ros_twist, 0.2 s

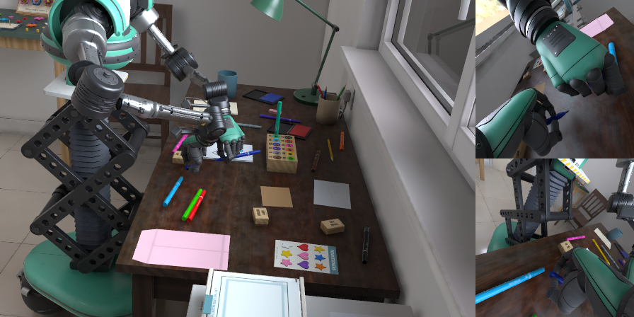R 334 -231 37, 0 -1 -100, -50 87 -1, 1, tips 18 36 106, 19 58 108, 6 45 63, -10 43 56, -22 41 51. L 430 -165 41, 7 -3 -100, -49 87 -6, 0, tips 17 -35 106, 19 -55 107, 7 -45 63, -10 -43 56, -22 -42 51. Base. Camera 477 -1621 780, -1 90 -44, 100 5 8

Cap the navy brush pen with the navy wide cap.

right_twist: {linear: {x: 0.000, y: 0.000, z: 0.000}, angular: {x: 0.00, y: 0.00, z: 0.00}}
right_gripper: {position: 0.000}
right_thumb: {thumb_x: 0.000, thumb_y: 0.000, thumb_z: 0.000}
right_index: {index_x: 0.000, index_y: 0.000, index_z: 0.000}
right_middle: {middle_x: 0.000, middle_y: 0.000, middle_z: 0.000}
right_ring: {ring_x: 0.000, ring_y: 0.000, ring_z: 0.000}
right_little: {little_x: 0.000, little_y: 0.000, little_z: 0.000}
left_twist: {linear: {x: -0.001, y: -0.045, z: -0.066}, angular: {x: 0.12, y: 0.18, z: -0.01}}
left_gripper: {position: 0.000}
left_thumb: {thumb_x: 0.000, thumb_y: 0.000, thumb_z: 0.000}
left_index: {index_x: 0.000, index_y: 0.000, index_z: 0.000}
left_middle: {middle_x: 0.000, middle_y: 0.000, middle_z: 0.000}
left_ring: {ring_x: 0.000, ring_y: 0.000, ring_z: 0.000}
left_little: {little_x: 0.000, little_y: 0.000, little_z: 0.000}
cmd_vel: {linear: {x: 0.000, y: 0.000}, angular: {z: 0.00}}
